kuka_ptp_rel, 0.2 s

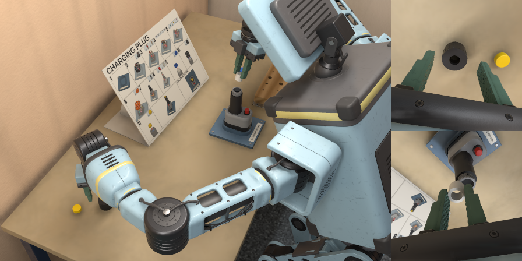R joints 139 27 -83 114 -70 84 13, 403 -27 224, 6 23 -97, -97 23 -1, 22. L joints 119 74 -90 89 -90 90 -28, 496 510 61, 1 0 -100, 69 73 0, 62. Torso joints 386. Base. Camera -183 931 1091, 44 -55 -71, -78 -63 0

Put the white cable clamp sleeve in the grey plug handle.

R: PTP_REL {A1 0.53, A2 -1.94, A3 -0.57, A4 0.54, A5 -0.07, A6 -1.59, A7 1.88}
R: GRIP(0.0)
L: PTP_REL {A1 0.01, A2 -0.05, A3 0.00, A4 0.01, A5 -0.01, A6 0.03, A7 0.05}
